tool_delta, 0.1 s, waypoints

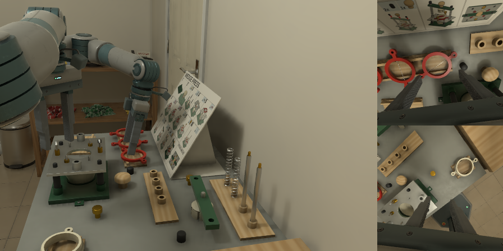R -294 313 712, -1 100 1, -56 1 -83, 52. L -183 459 1028, -21 97 -8, 29 -1 -96, 101. Base. Camera 1326, 1 35 94, 100 -4 0

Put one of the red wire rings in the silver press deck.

R538526493499500478500 L509496504502514503500 B499501500
